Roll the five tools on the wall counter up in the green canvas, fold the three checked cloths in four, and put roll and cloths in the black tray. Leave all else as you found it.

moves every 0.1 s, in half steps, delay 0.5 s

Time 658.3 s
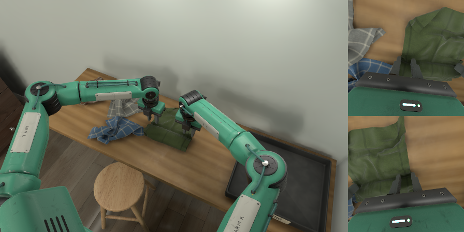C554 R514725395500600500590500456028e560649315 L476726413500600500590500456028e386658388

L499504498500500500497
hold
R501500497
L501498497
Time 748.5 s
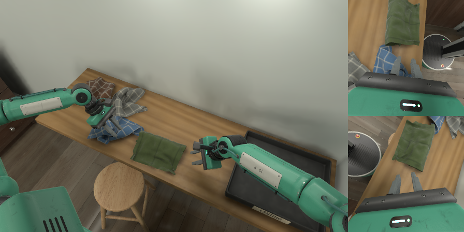C554 R517711358449583523492469595030e589625274 L441713389550583475454501411027e328663364

R491520505483526517500 L511516500498494494500
R490526508484520516500 L517522500497492492500
R488530508488516513500 L516526498497492492500
R489526506489512512500 L515524499498492494500
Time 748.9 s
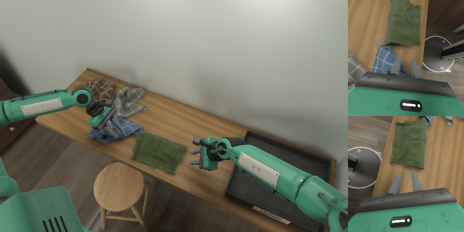C554 R516713359448582524514480597030e588624275 L442715389552582475456500410027e328663364

R493518505493508509500 L510516499499494496500
R498510501 L508506497
R499502498500502500500 L503500497
hold
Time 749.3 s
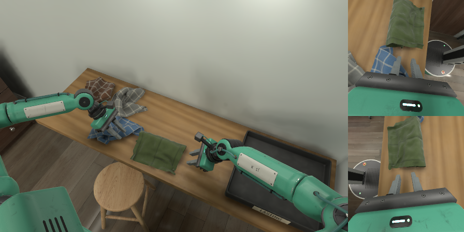C554 R513719361443579524533495594030e588630279 L445721389557578476461500408027e329666365

hold
R496486501498500494506
R492474507495500487523
R482464515492500477500
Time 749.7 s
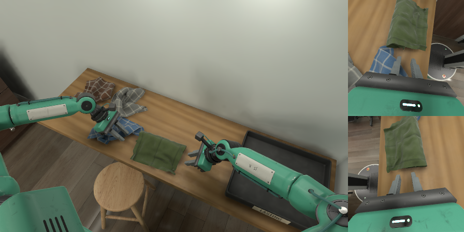C554 R512722362441577523536500593030e588633280 L446723390559577477463500407027e329667365

R473462520488500472517
R466466525487500469500e414430558
R465478527487500469507e415452560
R459490529489500468500e406462565
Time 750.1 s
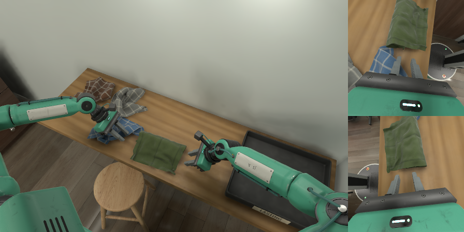C554 R512720363443579523537500593046e587632281 L447723390559577477463500407027e329667365

R452498532489500468507
R443504537489500468500
R437508539487500469505
R437512539488500472500
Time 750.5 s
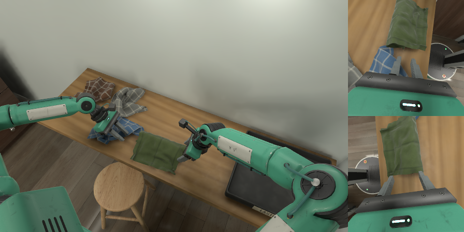C554 R506714367460591515537500593077e573616290 L446723390559577477463500407027e329667365

R444516534491500475503
R456516526493500481500
R468512518495500487500e451528530
R484504508e481522517 Le503496501
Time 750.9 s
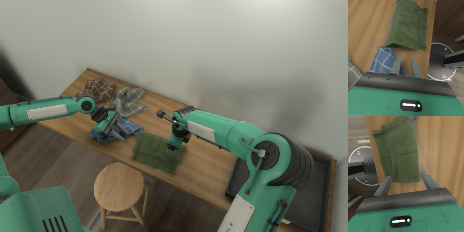C554 R494715376486599505537500593089e544608307 L446723390559577477463500407027e329667365

Re496512508
R501498497
hold
hold
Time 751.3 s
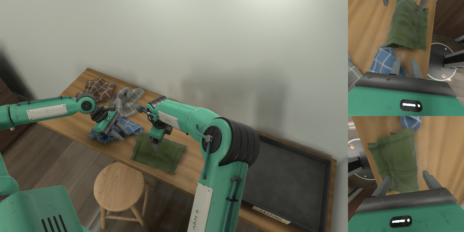C554 R484718382499600500537501593092e529611315 L446723390559577477463500407027e329667365

R501506497e506514506
R501514497e512522509
R503522497e515530514
R503528497e511530513
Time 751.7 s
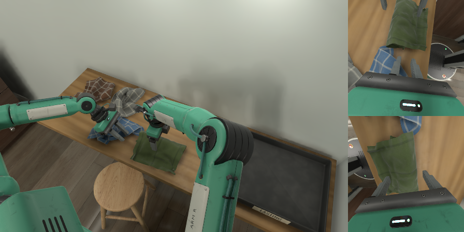C554 R483718383501600499537500593092e526613317 L446723390559577477463500407027e329666365

R501532497e503528514
R499532498e496526514
R499528498e496522512
R501524497e497520510
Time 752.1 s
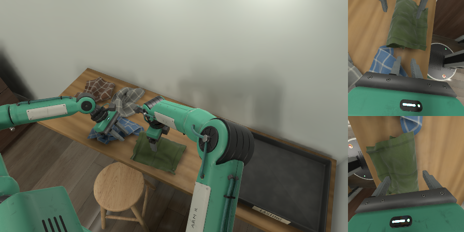C554 R483721383501600499537500593092e528616318 L446723390559577477463500407027e329666365

R503518497e498516507
R501512497e498514507
hold
hold
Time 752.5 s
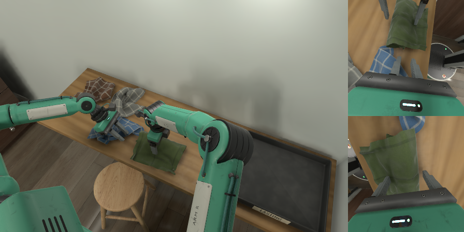C554 R483727383501600499537500593092e529619320 L446723390559577477463500407027e329666365

hold
hold
R501498497500500500495
hold
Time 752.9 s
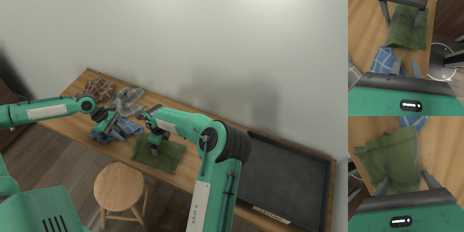C554 R483731383501600499537500593092e528622321 L446723390559577477463500407027e329666365

hold
hold
R501498497502500499494
hold
hold
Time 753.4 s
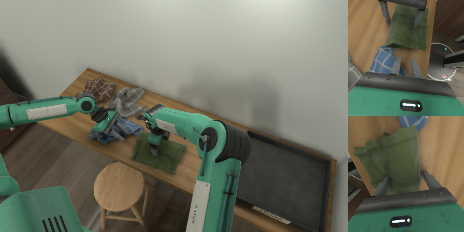C554 R483731383501600499537500593087e528622321 L446723390559577477463500407027e329666365

R501498497500500500495
hold
hold
hold
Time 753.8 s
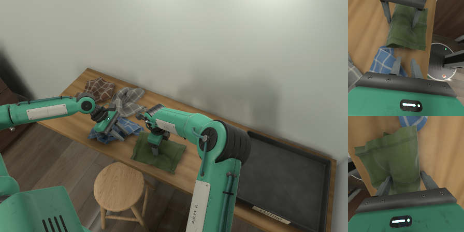C554 R483731383501600500537500593081e528622321 L446723390559577477463500407027e329666365

hold
R501498496500500500497
hold
R499498496500500500497
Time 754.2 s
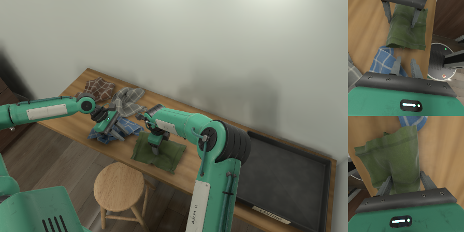C554 R483731383501600500537500593076e528622321 L446723390559577477463500407027e329666365

R499498498
R501498497500500500497
R501498497
hold
hold
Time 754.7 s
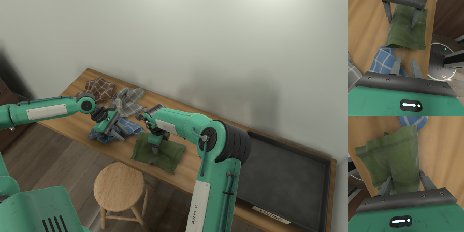C554 R483731383501600500537500593071e528622321 L446723390559577477463500407027e329666365

R501498496
hold
hold
hold
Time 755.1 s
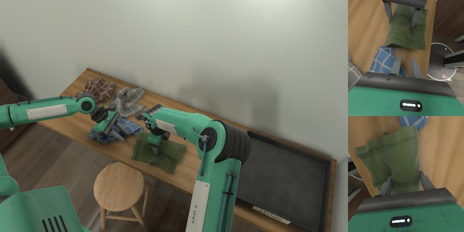C554 R483731383501600500537500593070e528622321 L446723390559577477463500407027e329666365

hold
R501494496
R499492496
R499490498
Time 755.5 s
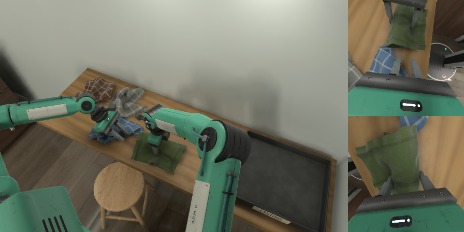C554 R483731383501600500537500593070e528621321 L446723390559577477463500407027e329666365

R501490497
R501488497
R501488497
R501490497
R501492497500500500497
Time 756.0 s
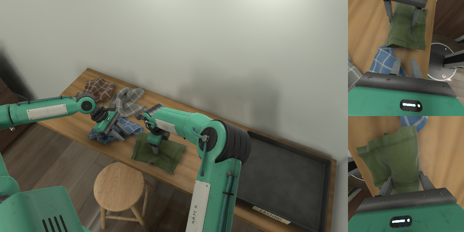C554 R483730382501600500537500593070e528621321 L446723390559577477463500407027e329666365

hold
hold
hold
R501498497
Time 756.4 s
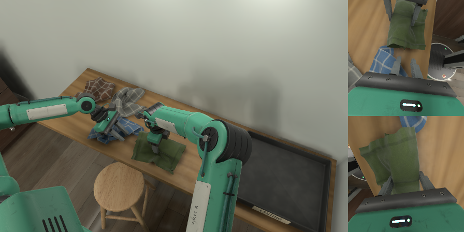C554 R483728383501600500537500593069e528620320 L446723390559577477463500407027e329666365

R501498497500500500497
hold
hold
hold
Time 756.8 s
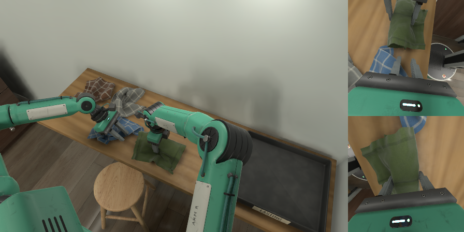C554 R483728383501600499537500593068e528620320 L446723390559577477463500407027e329666365

hold
R501494497
R504486499
R507478502
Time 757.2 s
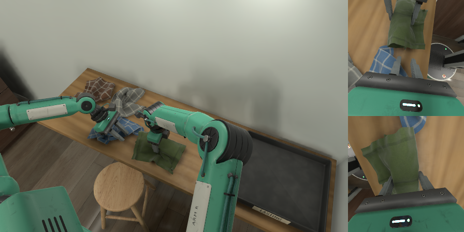C554 R483727383501600499537500593067e528620320 L446723390559577477463500407027e329666365

R508474504503500501497
R508472506
R511474507500500500497
R512476509
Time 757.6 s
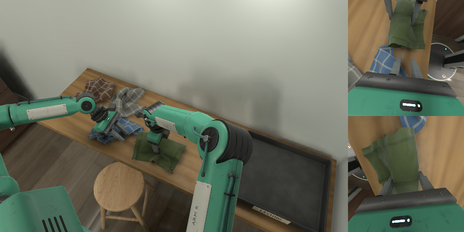C554 R483726383501600499537500593065e528619320 L446723390559577477463500407027e329666365

R511480507
R507488502
R504494499
hold
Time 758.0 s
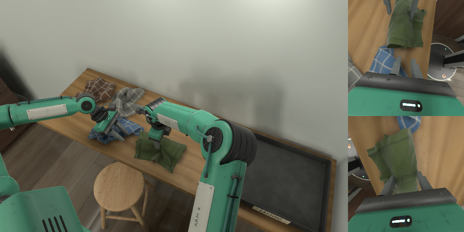C554 R485722384501600500537500593059e530617319 L446723390559577477463500407027e329666365

hold
hold
Re506512504
R501500496e530532506
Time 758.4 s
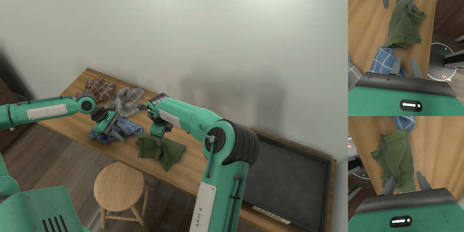C554 R486719385501600499537500593059e531617318 L446723390559577477463500407027e329666365

Re552556509
Re556566510
Re554572509
Re548578509
Re543586508
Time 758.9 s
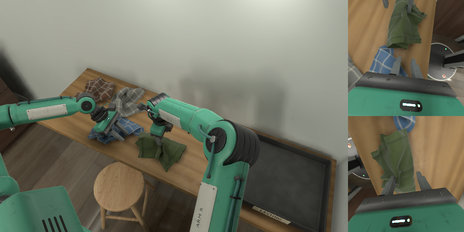C554 R486719386501600500537500593059e531617318 L446723390559577477463500407027e329666365

R501500497e538588506
Re530592506
Re523596505
R501502496e514592504
